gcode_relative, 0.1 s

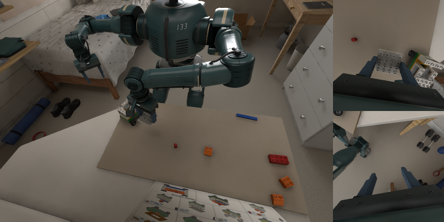R 259 -390 131, 0 0 -100, 77 -63 0, 69. L 424 -11 128, 0 0 -100, -22 -98 0, 63. Base. Camera 744 225 653, -56 -25 -79, -32 95 -7

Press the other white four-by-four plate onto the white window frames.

T2 G91 G1 X-6.9 Y-22.7 Z3.4 A-0.2 B0.1 C-1.3 S53.0
